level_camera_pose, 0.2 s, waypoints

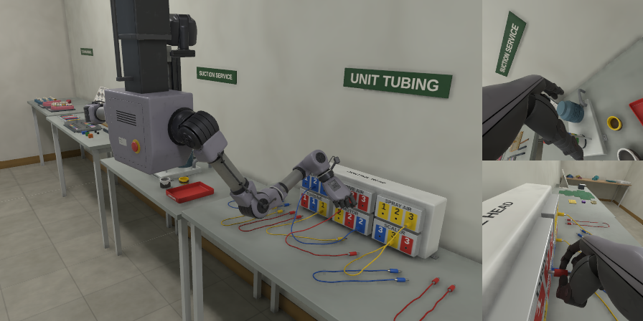R 426 613 1329, 40 88 26, 38 9 -92, 1, tips 13 35 108, 22 56 109, 5 45 63, -12 43 55, -28 40 51. L -342 431 1938, -18 94 30, -59 14 -79, 96, tips 15 12 123, 26 -105 124, 5 -106 125, -16 -106 122, -40 -102 103. Base. Camera 730, 0 31 95, 100 -1 0
R606653582540588526538509408001t500500500i500500500m500500500r500500500l500500500 L415608734482594530441514421096t500500500i500500500m500500500r500500500l500500500 B500500500

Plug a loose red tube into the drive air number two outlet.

R607653583542587526537510408000t505523487i498479485r500499500l500499501 L415608735
